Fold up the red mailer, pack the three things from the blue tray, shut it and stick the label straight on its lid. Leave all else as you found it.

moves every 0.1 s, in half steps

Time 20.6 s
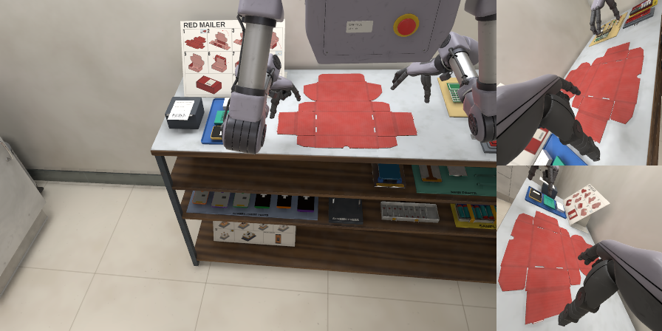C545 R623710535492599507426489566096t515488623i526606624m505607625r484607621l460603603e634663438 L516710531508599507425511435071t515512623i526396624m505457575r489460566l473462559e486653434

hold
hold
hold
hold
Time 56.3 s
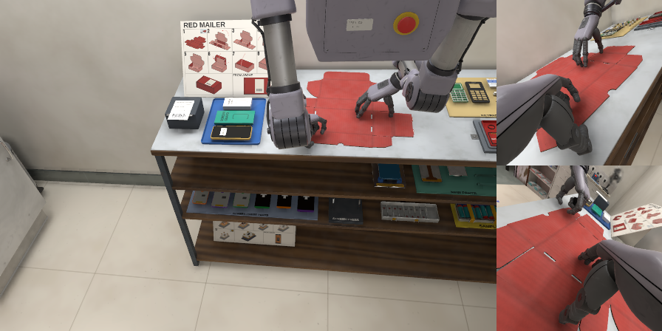C545 R599742548498600502401497513096t515490623i526606624m505606626r484607621l460603603e607668474 L542744520528596494445511418028t515484609i524424610m505456574r489460566l473462560e514657437

L493520494501490504500
L497516503
L501508513
Rm500490503 L506506518
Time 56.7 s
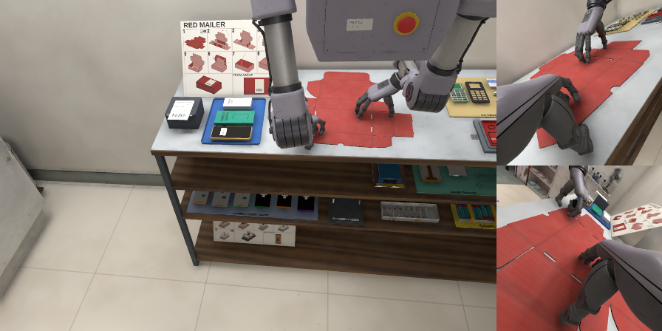C545 R599742548498600502401498513096t515490622i526606624m505607625r484607621l460603603e607668474 L542746522527596494447510416029t517484608i524424610m505456574r489460566l473462560e515658438

Rt499502501 L507504520
L504504516t498499501
L502504507t497499501
Rm500491503 L503502505504502499500t496498500
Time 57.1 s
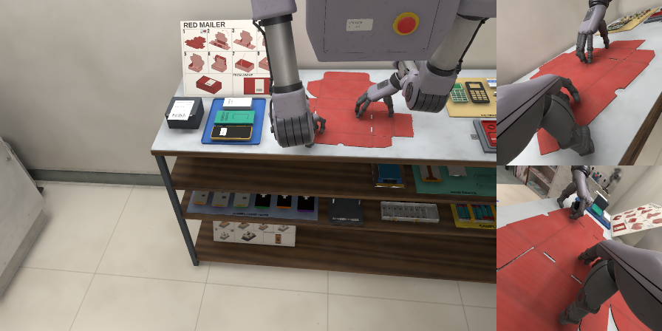C545 R599742548498600502401498513096t515489623i526606624m505606625r484607621l460603603e607668474 L542746524527596494447509416030t518486609i524424610m505456574r489460566l473462560e516659440

Rt500503501 L501498504507502496500
L501496502508502494500t495496500
Rt500502500 L499494504508500494500
L499490504510500492500t495495499
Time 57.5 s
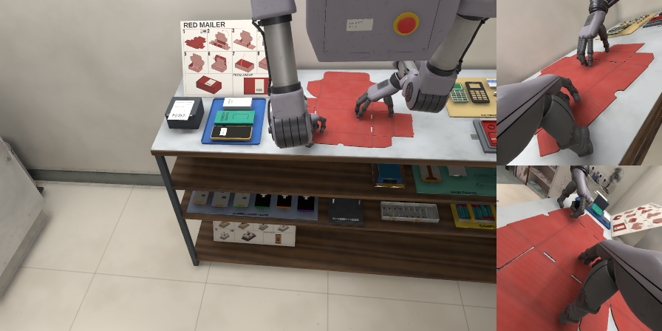C545 R599742548498600502401498513096t515490623i526606624m505606625r484607621l460603603e607668474 L543745524530595498447515416031t515486610i524424610m505456574r489460566l473462560e515658439

Rm500491503 L498484506515500491500
Rt499503501 L498478506515502491500t497494498
L500474508515502491500
L501472513513502491500t499493497
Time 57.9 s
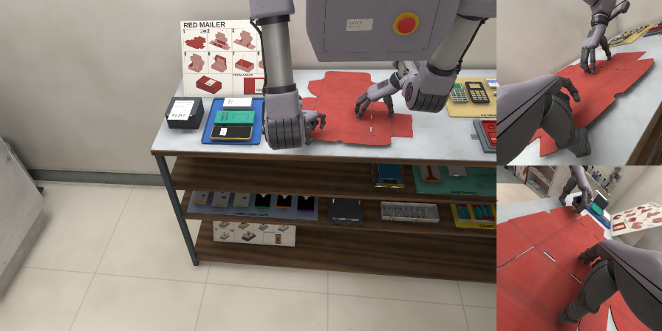C545 R599742548498600502401498514096t517490623i526606624m505606625r484607621l460603603e607668474 L543741525535593507448526419031t513486610i524424610m505456574r489460566l473462560e511657437

L504468516512500493500t500493497
Rt497502500 L505466520508504494500t501495498
L505470512503508495500t502502501
L504472516500516492500t502504501
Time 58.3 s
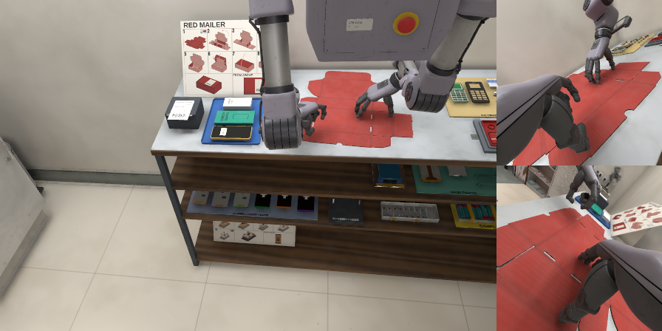C545 R599742548498600502401498514096t516490623i526606624m505607625r484607621l460603603e607668474 L544734529539591510446532422026t514481608i524424610m505456574r489460566l473462560e509657437

L507478512496524491500
Rt497502500 L504486507496522493500
L502494501
hold
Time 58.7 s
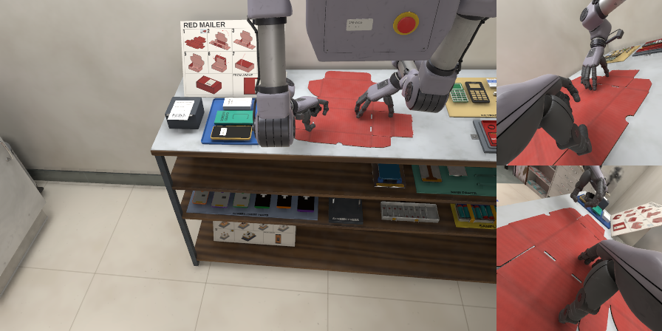C545 R599742548498600502401498514096t516491623i526606624m505607625r484607621l460603603e607668474 L545731531544590504439533428028t515483608i524424610m505456574r489460566l473462560e505660442

hold
hold
hold
Rm500489503
Rt496502500m500489504
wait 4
Rt498501500
hold
Rt499501500
hold
hold
Rt499501501m500489503
hold
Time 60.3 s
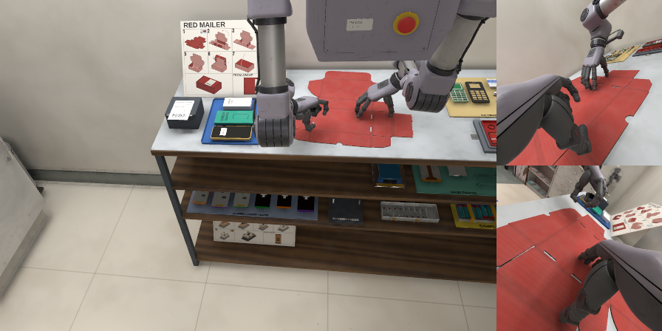C545 R599742548498600502401498514096t515491623i526606624m505607625r484607621l460603603e607668474 L545731531544590504439533428028t515483608i524424610m505456574r489460566l473462560e505660442

hold
Rt500502500
hold
hold
hold
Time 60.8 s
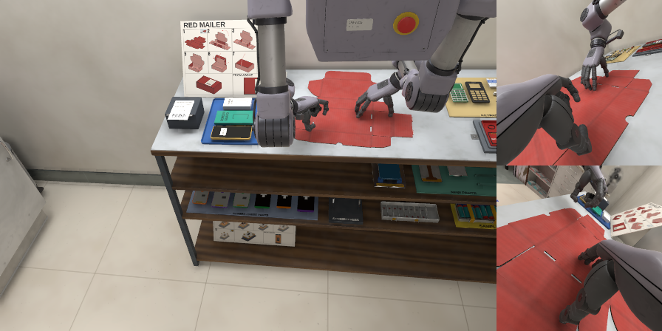C545 R599742548498600502401498513096t515491622i526606624m505606625r484607621l460603603e607668474 L545731531544590504439533428028t515483608i524424610m505456574r489460566l473462560e505660442

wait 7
Rt500501500
hold
hold
Rt501502501
hold
R503510482 L495502511501510502500
R505484483 L488506536505524505500
R515466500497504497500t500499500 L483506556508532508500
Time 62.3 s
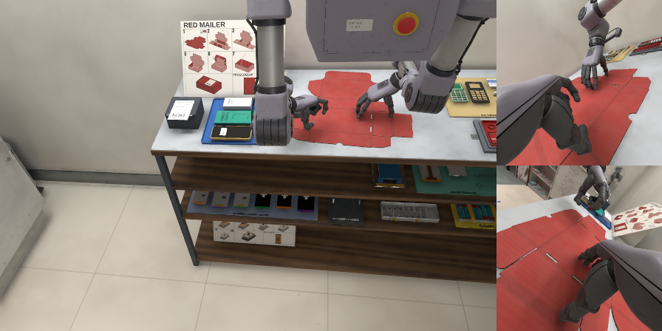C545 R600741546500600501401500513096t516492623i526606624m505600628r484607621l460603603e606668473 L544732534543590502433533434028t515483608i524424610m505456574r489460566l473462560e503662447

R532458529501512511500t499496500m500499500 L481506563510534509500
R548464546505518522500m500508498 L485506564511536507500
R555472550505522528500m500509497 L486508562511536507500
R546486543505520526500 L483508564510536509500
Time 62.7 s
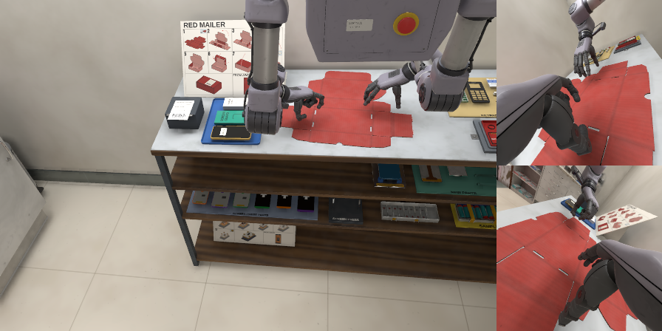C545 R607734554487599504404486524096t515488623i526606624m505603626r484607621l460603603e619668475 L541733547538593498417533456028t515483608i524424610m505456574r489460566l473462560e498667465

R534506530504514518500m500503499 L484508562510536509500
R515526514502508509500 L484508562508536508500
R505540505 L482508561508536508500
R501534502502500501500 L484506562510534509500
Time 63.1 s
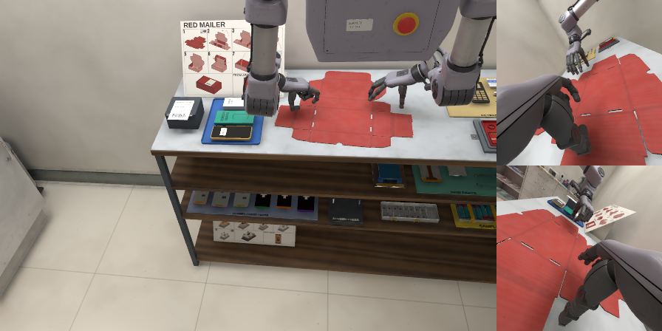C545 R611738559479598507407478531096t515488623i526606624m505606625r484607621l460603603e626667479 L537735560531595496406530482028t515483608i524424610m505456574r489460566l473462560e497668486

L484508560510534509500
R501504498 L484508560510534509500
L484508560510536509500
L488514546507528506500
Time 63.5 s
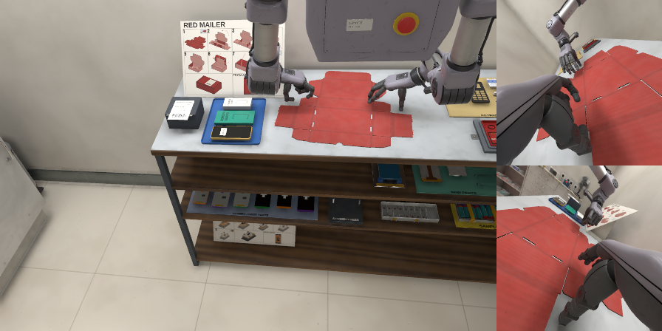C545 R611739559479597507407478530096t515488623i526606624m505606625r484607621l460603603e626667480 L533737573524597496403525508028t515483608i524424610m505456574r489460566l473462560e501664507

L493524533505518503500
L496534514503508503500
L499542504
R498500493 L498534493
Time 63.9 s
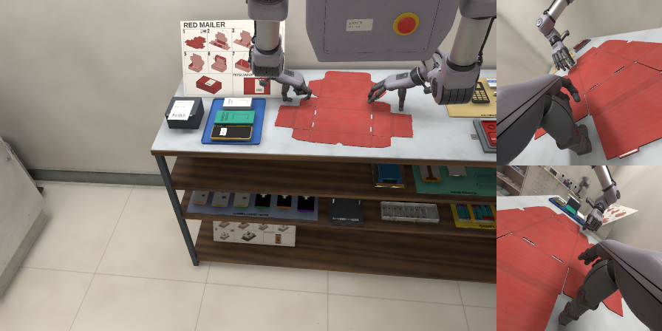C545 R611740558479597507407478530096t515488623i526606624m505606625r484607621l460603603e626667480 L532743577522597496404523517028t515483608i524424610m505456574r489460566l473462560e503659520

R494500482 L496516482
R495502474 L493504471
R498502475500496500500 L495502465500498500500
R501500480500494500500 L496502462500494500500t501500501
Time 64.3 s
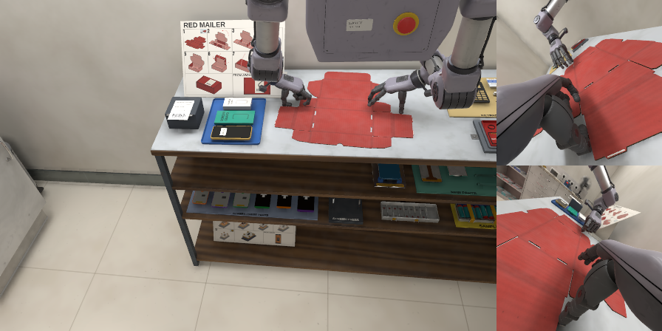C545 R611740554479597507407478529096t515488623i526606624m505606625r484607621l460603603e625668475 L531745572522597497404522516028t515483608i524424610m505456574r489460566l473462560e502661514

R502500476500494500500t500499500 L496502453500492500500
R500502467499492502500 L496502445498492499500
R499502465499490502500 L496502439498492499500
R500502469500492500500t501500500 L496502443500492500500t501501500
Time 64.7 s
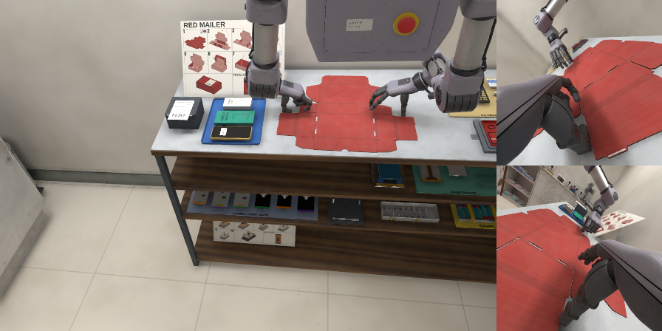C545 R611739549478597506406477524096t514488623i526606624m505606625r484607621l460603603e626668471 L530745562522597497403522511028t515483608i524424610m505456574r489460566l473462560e499666499

R500502469498494499500 L496502445500492500500
R498502475500494500500 L497502456500492500500
R498502483t502500500 L498502468
R499500489500496500500 L499502481
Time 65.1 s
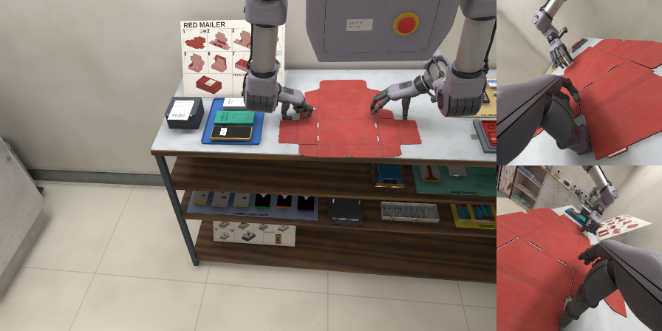C545 R611739543478598505405478520096t514487623i526606624m505606625r484607621l460603603e626668468 L530745553522598499403522506028t516484608i524424610m505456574r489460566l473462560e497668487

hold
R499492502 L500490500
R498476508 L503470505499498498500
R485474496498498491500 L509464488497490497500
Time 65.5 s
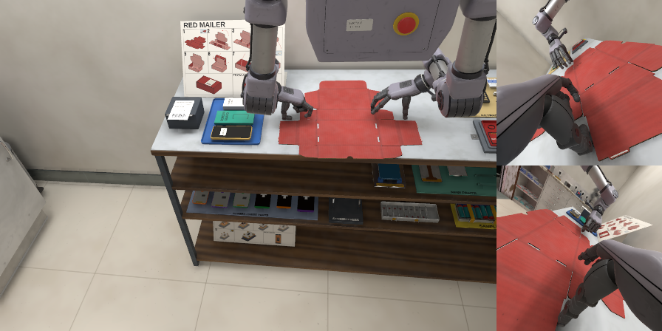C545 R611737543478598504404478519096t516488623i526606624m505606625r484607621l460603603e626668467 L530742552522597499403522506029t516484608i524424610m505456574r489460566l473462560e496668485

R464488474495494478500t499500500 L518474457491480494500
R447502451494492469500 L522488423486472490500t499500500
R445506444494492467500 L524494411485468488500
R461502461496494474500 L530492411485466488500
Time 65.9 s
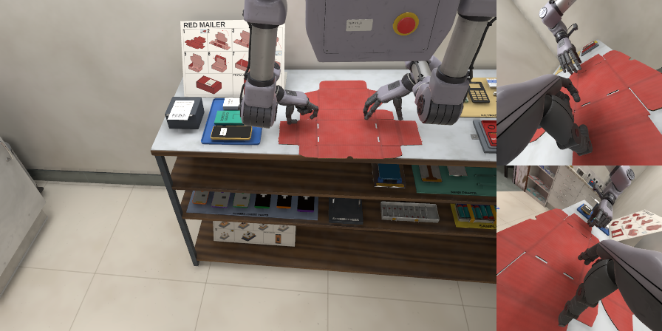C545 R602736535497600501401497514096t515488623i526606624m505606625r484607621l460603603e609668461 L534738540528596495405528486029t515484608i524424610m505456574r489460566l473462560e495667468

R482500481497496487500 L530492409485466488500
R499500498 L530494409485468488500
L530494411485468488500
L528494410484466490500
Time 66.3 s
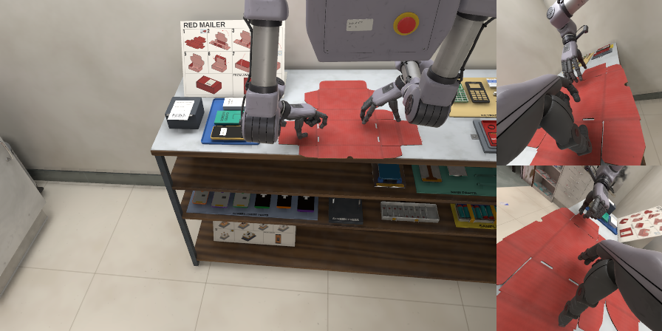C545 R601736533502600500401502513096t515488623i526606624m505606625r484607621l460603603e603667460 L541737521538592493414532461029t515484608i524424610m505456574r489460566l473462560e497662447

L526494410484468490500
L528494410487468488500
L528494410487468488500
L520496431488476491500
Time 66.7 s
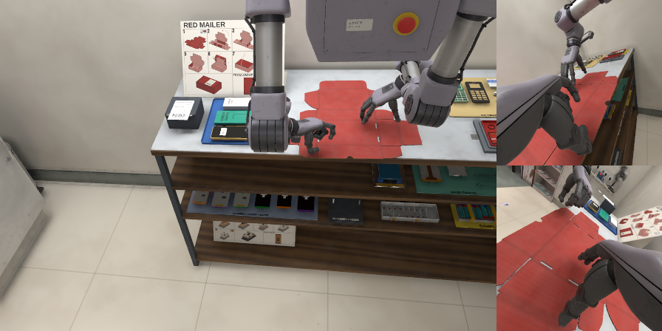C545 R600736533502600499401502513096t515488623i526606624m505606625r484607621l460603603e603667460 L547735502547588493429533438029t515484608i524424610m505456574r489460566l473462560e502652429

L510498470495488497500
hold
hold
hold
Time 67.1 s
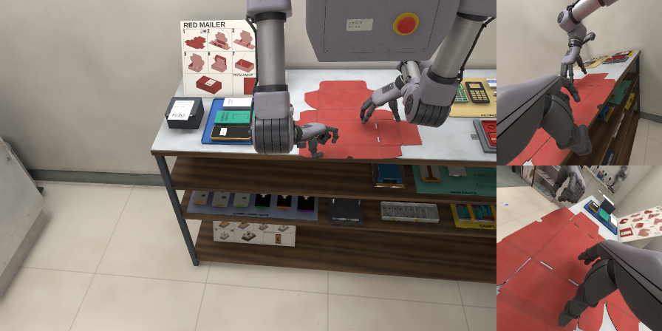C545 R600736533502600500401502513096t515488623i526606624m505606625r484607621l460603603e603667460 L549735498549587494433533433029t515484608i524424610m505456574r489460566l473462560e503649425

hold
hold
L501500502
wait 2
L502500501
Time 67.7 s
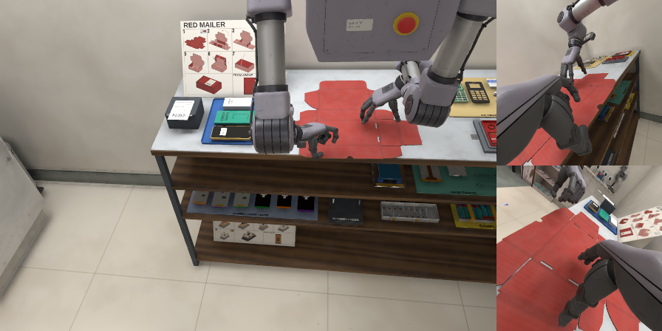C545 R600736533502600500401502513096t515488623i526606624m505606625r484607621l460603603e603667460 L549735498549587494433533434029t515484608i524424610m505456574r489460566l473462560e504650426

hold
hold
hold
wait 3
R502518501500498500500 L502528501
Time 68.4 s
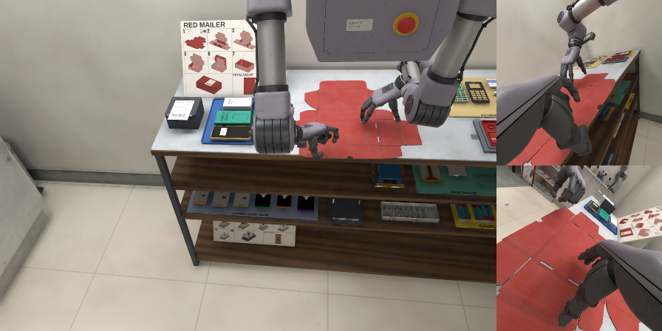C545 R600736533502600500401502513096t515488623i526606624m505606625r484607621l460603603e603667460 L549735498549587494433533434029t515484608i524424610m505456574r489460566l473462560e504650426

R503534503 L503556503500498500500
R503534505500498500500 L504566507
R499526502 L505556512500498500500
R499522498 L505532522
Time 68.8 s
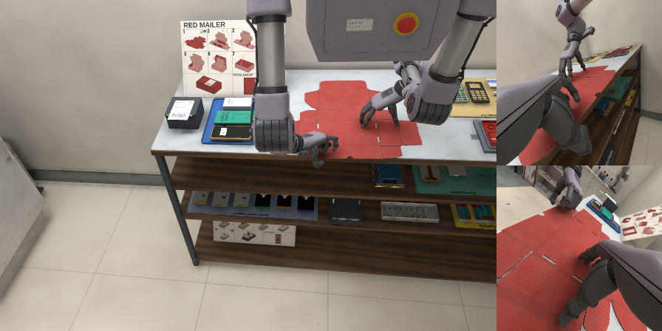C545 R601742534501600500401501511096t515488623i526606624m505606624r484607621l460603603e605668462 L550747499549587494434533433029t515484608i524424610m505456574r489460566l473462560e503655433

R501528498 L503508528
R501528498 L499486520
Rm500500503 L499470510
L498460508
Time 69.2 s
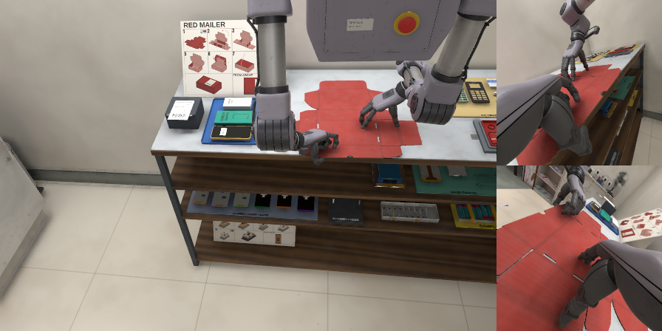C545 R601743534498600501401498510096t515487623i526606624m505606623r484607621l460603603e607668462 L551745503549587494434533433029t515484609i524424610m505456574r489460566l473462560e504656435

Ri500499500m500500504 L498452514
Rm500501504 L500450523t501499499
Rm500501504 L502450530t501498499
Rt499501500m500501504 L502454538
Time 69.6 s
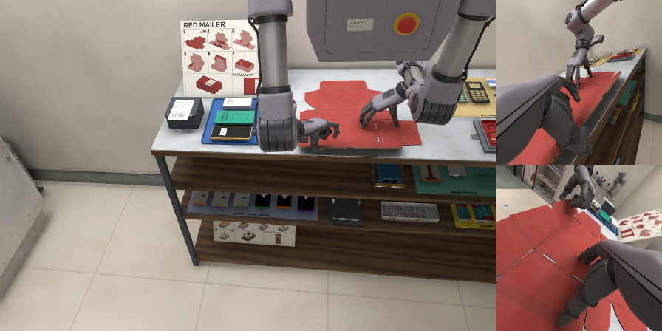C545 R601743534498600501401498511096t516487623i526605624m505606624r484607621l460603603e607668462 L551736507549587494434533433030t515485609i524424610m505456574r489460566l473462560e506654432

R499524496497502489500t499501500 L503460544t501497499
L503472552t501497498
Rm500501503 L504484557
L505498559t501496498
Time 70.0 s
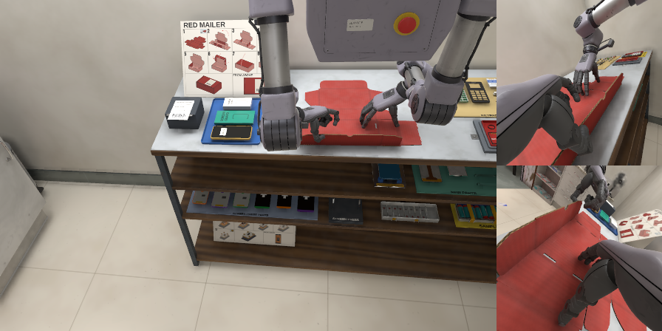C545 R601742534497600502401497511096t516488623i526605624m505606625r484607621l460603603e607668462 L552730517549587494434533433029t516484609i524424610m505456574r489460566l473462560e508657436

R497526497t498499499m500501503 L505510559t500497499
Rt498498499 L505522553
Rt498496498 L502530546500500500500t498498499
Rt498496498 L500536539t498498500
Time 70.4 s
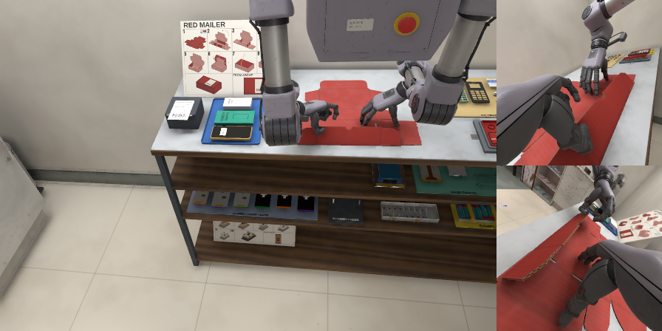C545 R601742534497600502401497510096t515487622i526605624m505606626r484607621l460603603e607668462 L554734527549587494434533432028t517483607i524424610m505456574r489460566l473462560e509662446

L500536533
Rt500499500 L500526523t496499500
Rt501503502m500503502 Lt493500501
Rt502504502 Lt492501501
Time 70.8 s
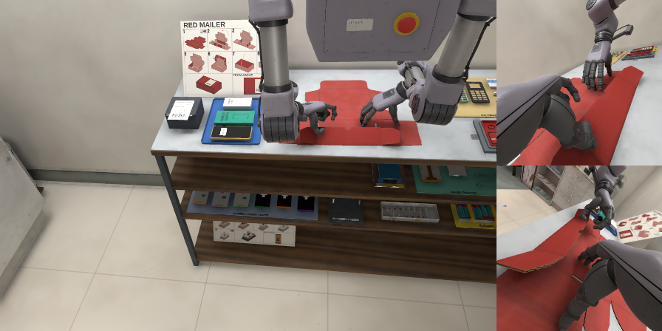C545 R601742534496600502401496511096t514484621i526605624m505605626r484607621l460603603e608668462 L553737531549587493434531432027t523482607i524424610m505456574r489460566l473462560e508663450

Rm500504502 L506514510t491501502
R499526496 Lt489501502
Rt501503501m500504501 Lt488502502
Rt501504501 Lt487502502
Rm500504501 Lt485502502
Rt502504501 Lt484501502
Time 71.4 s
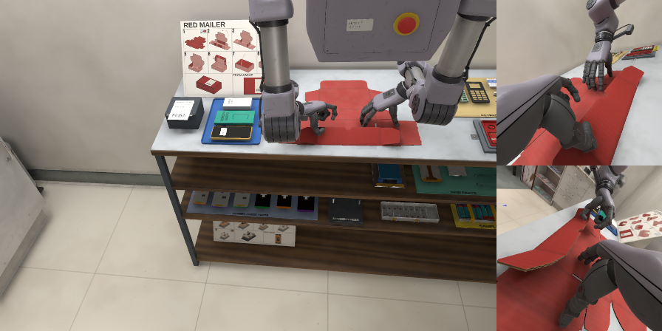C545 R601742534497600502401497511096t515487622i526605624m505606625r484607621l460603603e608668462 L553737531548587492434531432028t523483607i524424610m505456574r489460566l473462560e509664450

Rt502502501
Rt501500500 Lt484500501
Rt501497499
Rt501496498
Rt501497499 Lt484500501
Rm500503502 Lt484499501
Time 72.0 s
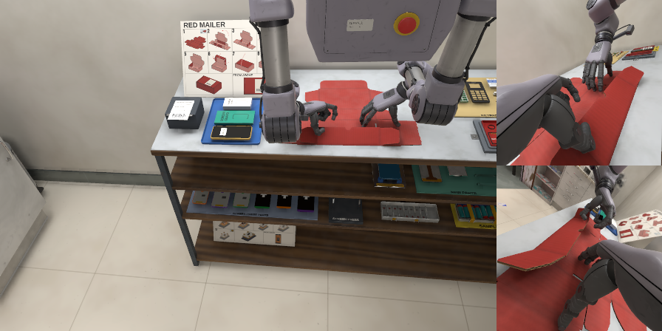C545 R601743534497600502401497511096t516485621i526605624m505607625r484607621l460603603e608668462 L553737530548587492434530431028t520483607i524424610m505456574r489460566l473462560e509663450

hold
hold
L493492481506500500500
L485468448506496500500t485499502i500499500
Rt499500500 L475462417504492501500t491505505i500496504
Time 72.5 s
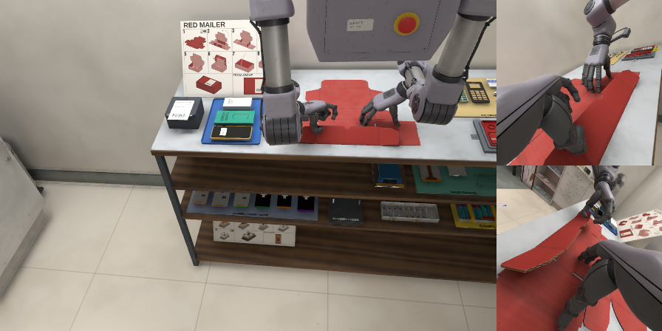C545 R601743534497600502401497511096t516484621i526605624m505609625r484607621l460603603e607668462 L552734526548588495435531431026t507481608i524424610m505456574r489460566l473462560e509661443

Rm500500503 L465470412503492505500t493509509i500494508
Rm500500503 L446480430495504511500t503513513i501490512
Rm500499503 L424490451486518515500t509511511i501490511
Rt499500500 L408492463481526516500t511507506
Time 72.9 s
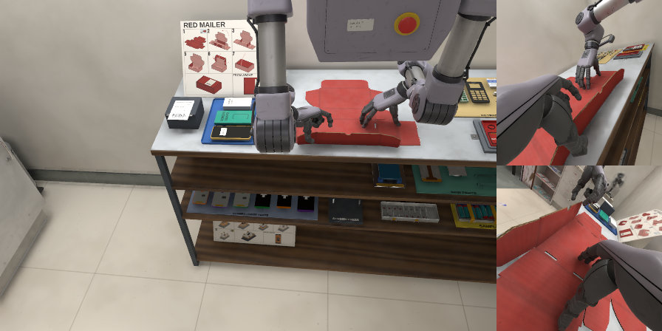C545 R601742534497600502401497511096t515484621i526605624m505609625r484607621l460603603e607668462 L542729511541591491432524431046t507495622i524412623m505456574r489460566l473462560e501653430

Rt500502502m500497502 L406494465479528517500t508503502i500497503
Rt500503502 L410496464479528517500t504502501
Rt500503502m500497502 L418502468481526518500
Rt501504501 L435522481484520512500
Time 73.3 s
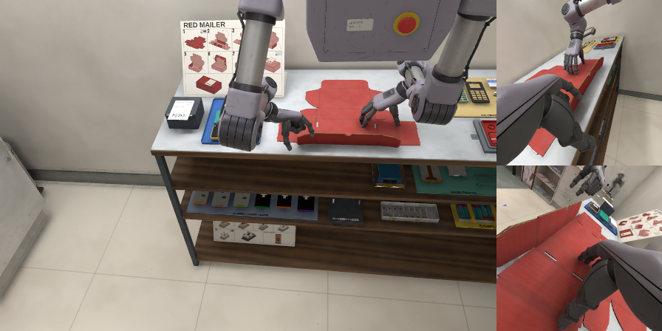C545 R601742534497600502401497511096t515485622i526605624m505608625r484607621l460603603e607668462 L524728503526592471417506444051t515498625i525408626m505456574r489460566l473462560e482651434

L455544498489514510500
Rt501505502m500497503 L479556523
Rm500496503 L497552541
Rt500504501 L506534555
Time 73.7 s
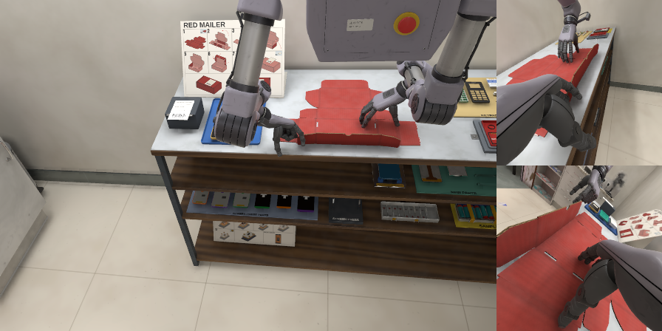C545 R601742534497600502401497511096t515487623i526605624m505609625r484607621l460603603e607668462 L518738507521591465414500449051t515499625i525409626m505456574r489460566l473462560e482656443

Rt500504501 L511512561
Rt500505501m500495503 L523502562
L535500557
Rm500494502 L547500541
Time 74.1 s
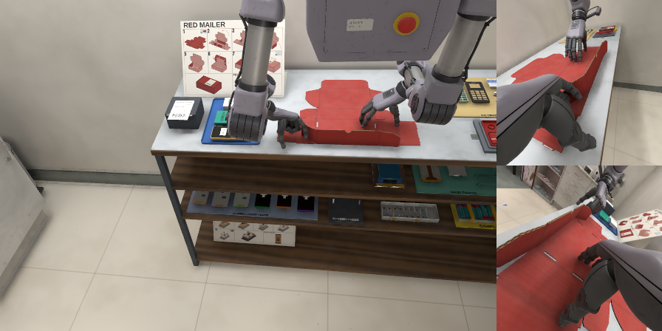C545 R601742534498600502401497511096t515488623i526605624m505608625r484607621l460603603e607668462 L523740519521591465414500449050t515499625i524410626m505457574r489460566l473462560e489663453

L557500527
Rt501504502m500494503 L562500506
L563500490i500497500
L556500469
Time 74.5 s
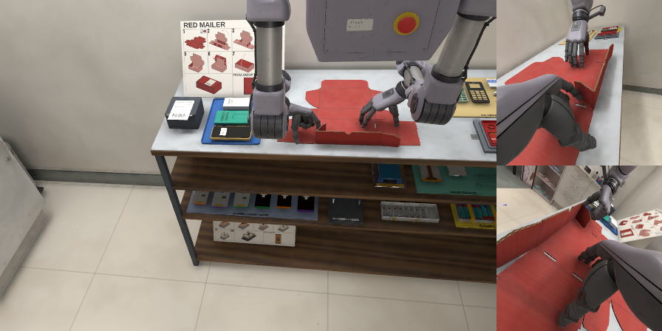C545 R601742535498600502401498511096t515488623i526605624m505608624r484607621l460603603e607668462 L536740522521591465414500449050t515499625i524410626m505456574r489460566l473462560e503665455

L545500456i500497500
Rm500493504 L532502450
L515502458i500498499
Rm500492504 L505500474i500499499
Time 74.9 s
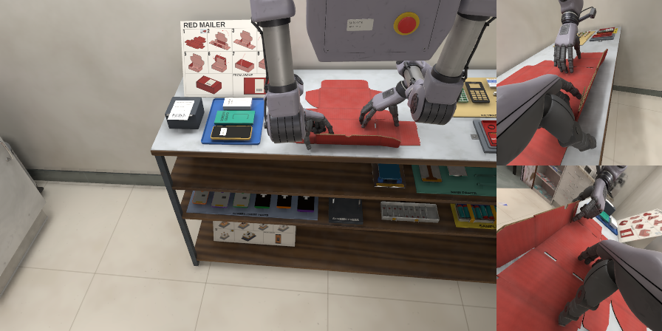C545 R601742535498600502401498511096t515488623i526605624m505608625r484607621l460603603e607668462 L544740514521592466414500449052t515499625i525407626m505456574r489460566l473462560e512662448

L496500493
L476502529i500501500
Rm500492503 L453502562500502500500i500504501
L445496574506508500500t500496498i499508496
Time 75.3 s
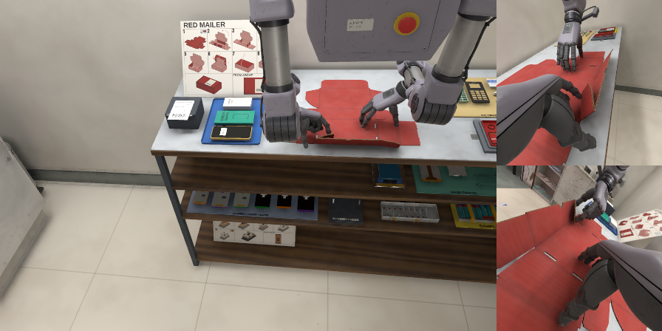C545 R601742535498600502401497511096t515488623i526605624m505608625r484607621l460603603e607668462 L540740519521591465414500449052t515499625i525407625m505456574r489460566l473462560e507664452

Rm500491503 L456492565511514499500t500493492i499510491
L474490557518520496500t500490488i499510487
L488486561522526495500t500490486i500505492
Rt500503501 L494486562524528496500t500496493i500504493
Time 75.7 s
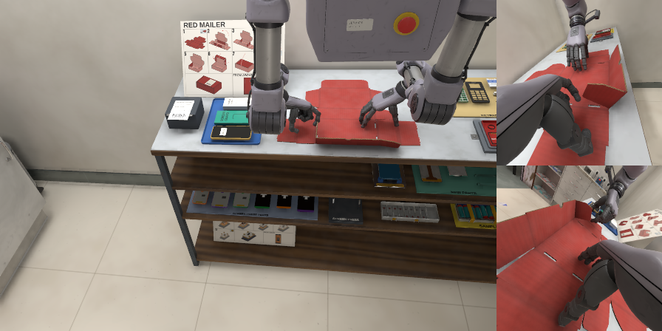C545 R601742535498600502401497511096t515488623i526605624m505607625r484607621l460603603e607668462 L534738533519595473408507462033t515487613i524421613m505456574r489460566l473462560e500667464

L496486563524528496500t500497495i500503496
L495486559522528495500t500495500i499506498m500500499r500500499l500500499
L494486561524528496500t500499499i500501500m500500499r500501500
Rm500491504 L494486561523528498500t500500499m500501500
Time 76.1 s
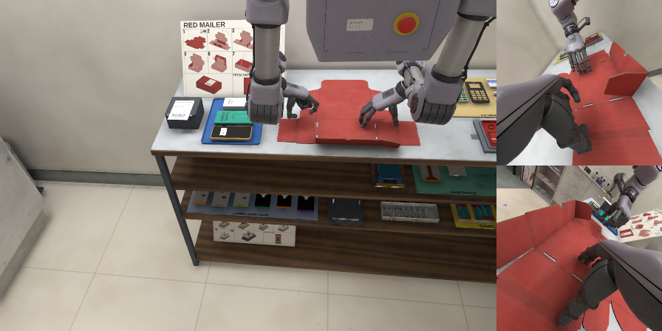C545 R601742535498600502401497511096t515487623i526605624m505607625r484607621l460603603e607668462 L533735547517598486402515484026t516483610i523426610m505456574r489460566l473462559e499668476

L495490559523528498500m500500501
L499500551519524499500l500500501
L502518538516518502500
Rt501504501 L511544522510510509500
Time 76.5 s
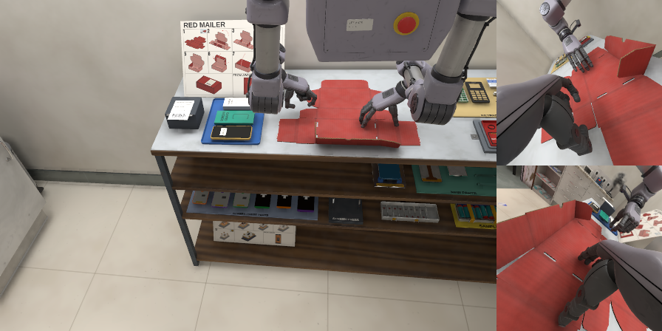C545 R600742535497600502401497511096t515488623i526605624m505607625r484607621l460603603e607668462 L533735558516599498401516504028t515484608i524424610m505457575r489460566l473462560e501668487

L515562504505504512500
L513554497502502509500
L505536497501500504500
Rm500490503 L505516497
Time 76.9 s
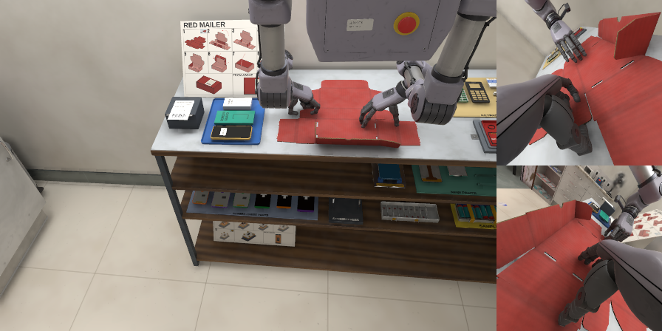C545 R601742535497600502401497511096t515488623i526605624m505607625r484607621l460603603e607668462 L536746559511599500401511506029t515484608i524424610m505457575r489460566l473462560e507668491

Rt500504501 L514506495
L520504493
L522504494
L516504494t500499501
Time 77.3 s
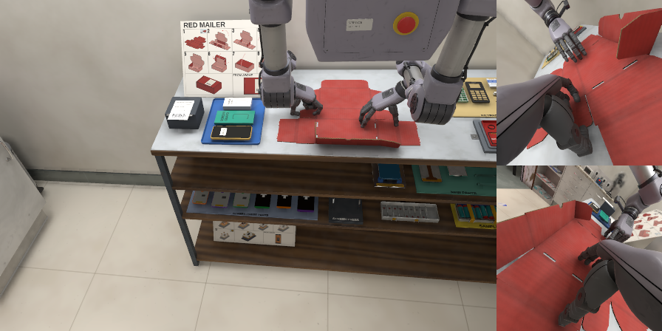C545 R600742535497600502401497511096t515488623i526605624m505605625r484607621l460603603e607668462 L538746559509600500401509506030t515486608i524424610m505457575r489460566l473462560e510668491

Rt500505501
Lt500497500
Rt501506501m500493503 Lt500496500
Rm500494503 Lt500495500
hold
Rm500494504 Lt499494500
Rt500502500
